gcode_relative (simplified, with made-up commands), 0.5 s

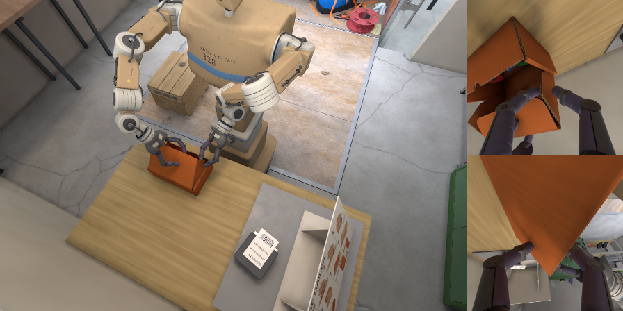R 503 12 1020, -10 56 -82, -99 -4 10, 40, tips 0 -26 145, 0 31 146. L 466 96 987, 83 -17 -53, 37 88 30, 18, tips 0 19 145, 0 -16 146. Base. Camera 741 411 1833, -37 -23 -90, -46 89 -4

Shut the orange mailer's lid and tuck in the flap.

T1 G91 G1 X-8.7 Y0.5 Z-8.5 A0.2 B-5.4 C-0.3 S27.5
T1 M100 (index) 0.0 2.1 1.1
T2 G91 G1 X-28.6 Y47.4 Z10.5 A1.9 B15.1 C-13.8 S30.0
T2 M100 (thumb) 0.0 -4.4 -0.5
T2 M100 (index) 0.0 1.7 -0.2
